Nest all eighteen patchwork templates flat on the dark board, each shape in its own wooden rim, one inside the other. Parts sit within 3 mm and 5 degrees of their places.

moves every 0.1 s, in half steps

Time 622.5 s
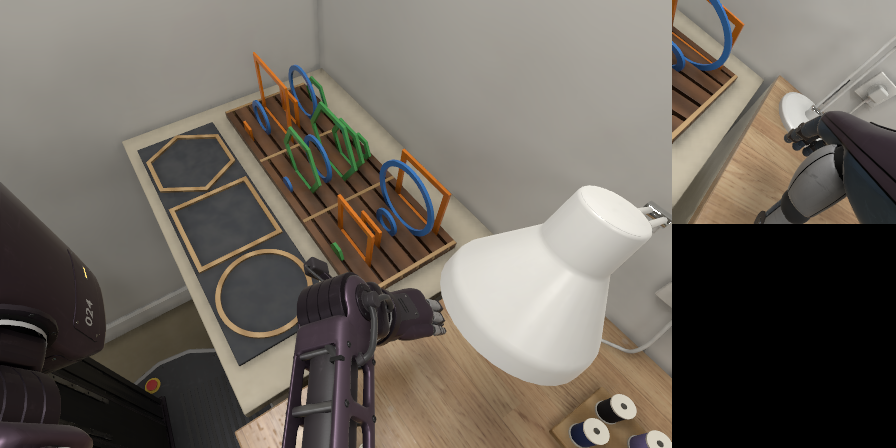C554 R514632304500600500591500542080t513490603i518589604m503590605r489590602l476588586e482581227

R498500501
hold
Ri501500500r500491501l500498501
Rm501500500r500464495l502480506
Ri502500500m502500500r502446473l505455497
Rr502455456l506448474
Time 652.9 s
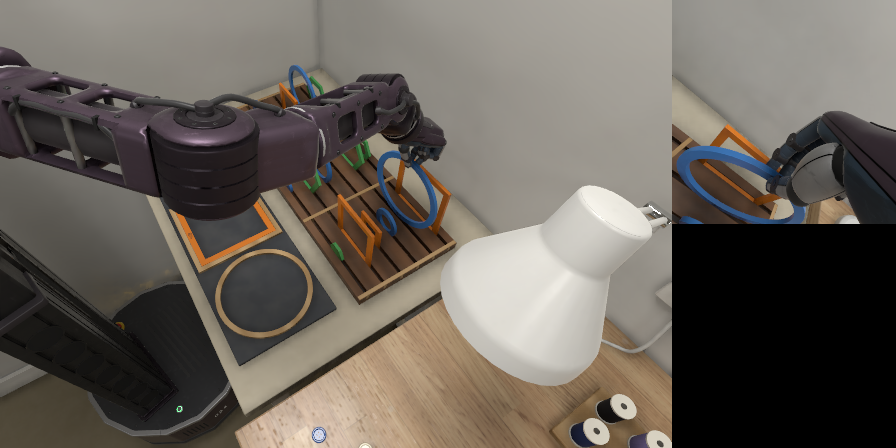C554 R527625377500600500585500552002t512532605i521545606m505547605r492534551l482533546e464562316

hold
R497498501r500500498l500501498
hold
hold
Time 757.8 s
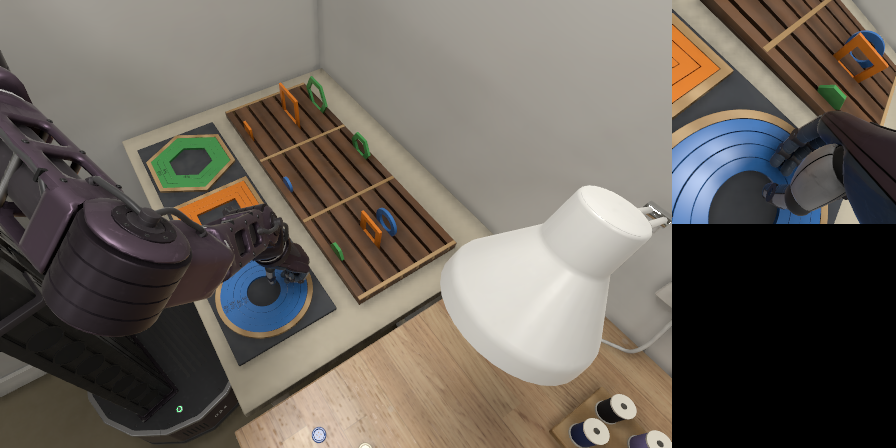C554 R466665340468593480578537551015t513525605i520553606m505553605r492534555l482533550e449567292

R500488522501500498500
R502476544501500496500
R501470574502500494500
R498470594505500493500
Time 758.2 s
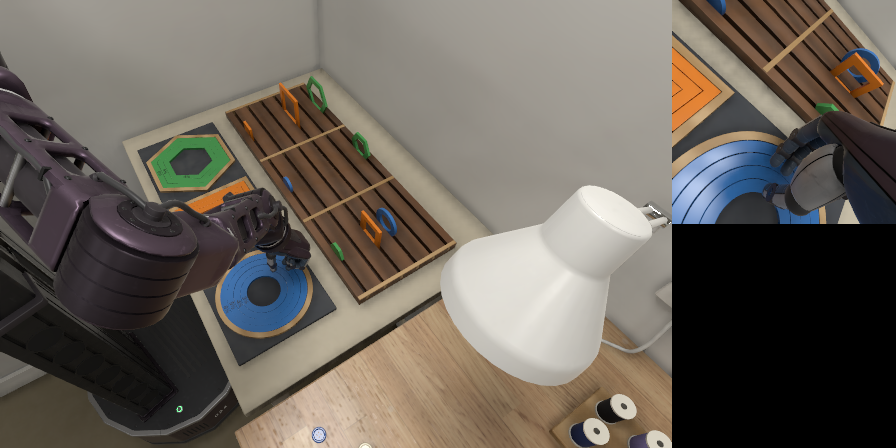C554 R466663346470593481578536551015t513525605i520553606m505553605r492534555l482533550e451568295

R497470608505500491500
R497472613505502491500e542514563
R495474612505502491500e541518572
R494476609505500491500
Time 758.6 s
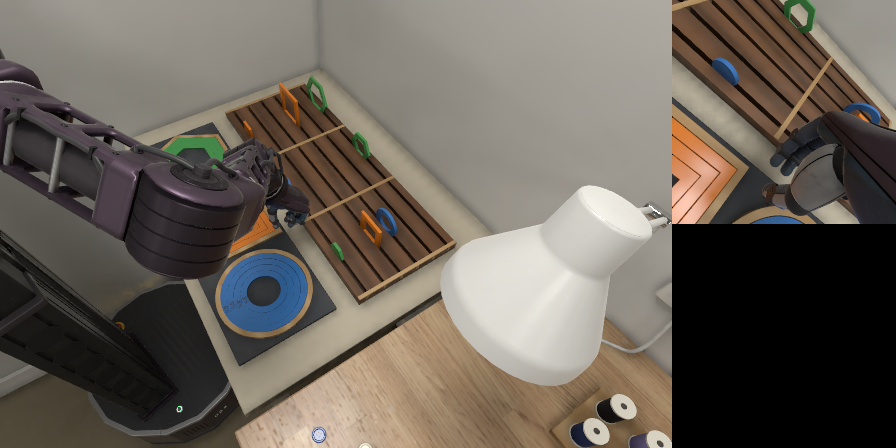C554 R467657367475595484581530551015t513525605i520553606m505553605r492534555l482533550e460570307

R495476612505500491500
R493478611505500491500
R493478611505500491500
R493478611506500490500
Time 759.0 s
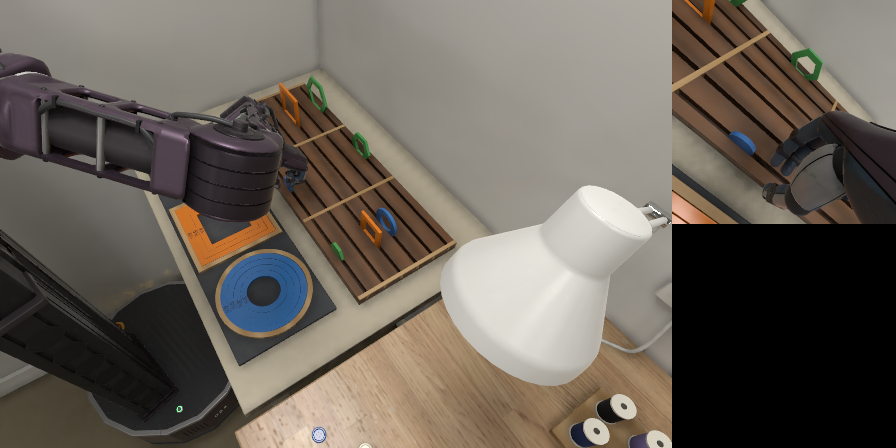C554 R466653389480597488582523552015t513525605i520553606m505553605r492534555l482533550e466573325

R493478611506502490500
R494480609505502491500e510502601
R494480609505500491500
R491480610505500491500
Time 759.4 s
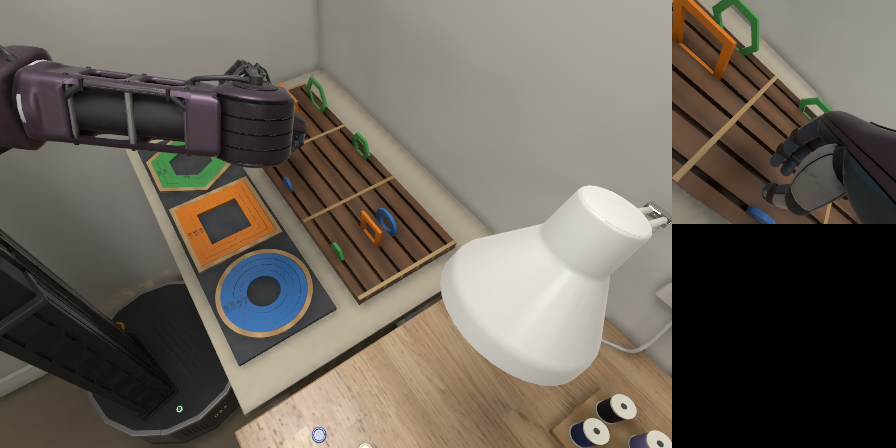C554 R466649411486599491584516552015t513525605i520553606m505553605r492534555l482533550e469574345

R491480612506500490500
R491482612506500490500
R491482610505500491500
R491482610507500492500e473502590
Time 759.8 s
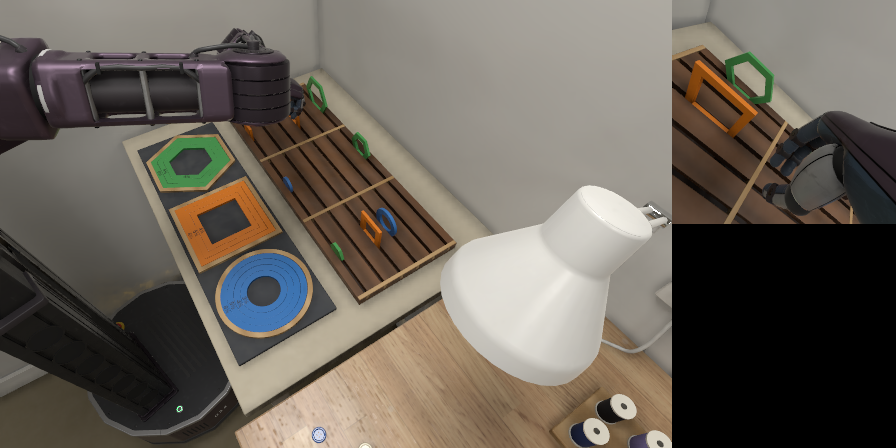C554 R465645433492600495585509553015t513525605i520553606m505553605r492534555l482533550e466575364

R491484610508500490500e467500590
R491486606506502490500e461500590
R491490589505502491500
R494494564
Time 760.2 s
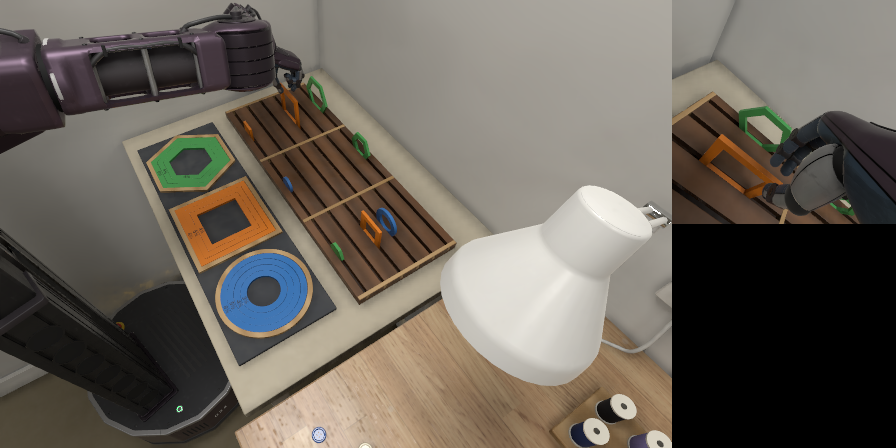C554 R464642455498600498585503552015t513525605i520553606m505553605r492534555l482533550e459576382

R498498533
hold
hold
R498498499501500498500
